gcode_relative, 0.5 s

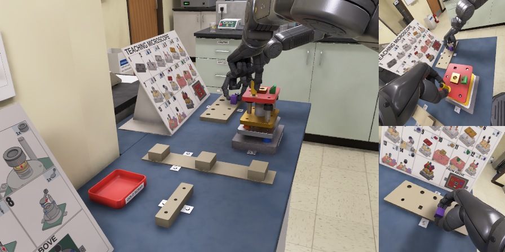R 574 -255 40, 1 31 -95, 100 -2 0, 26, tips 15 26 124, 23 67 126, 6 68 126, -10 40 66, -21 39 60. L 444 40 183, -14 -12 -98, -70 71 2, 4, tips 16 -33 124, 16 -58 126, 6 -45 63, -10 -43 56, -22 -42 51. Base. Camera 265 906 439, 36 -84 -40, -92 -38 -2

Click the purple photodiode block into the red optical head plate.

T1 G91 G1 X0.0 Y0.0 Z0.0 A0.0 B0.0 C0.0 S4.8
T1 M100 (thumb) 0.1 3.2 -0.8
T1 M100 (index) 0.2 -3.6 -0.7
T1 M100 (middle) 0.0 -4.3 -1.4
T2 G91 G1 X0.0 Y0.0 Z0.0 A0.0 B0.0 C0.0 S0.0
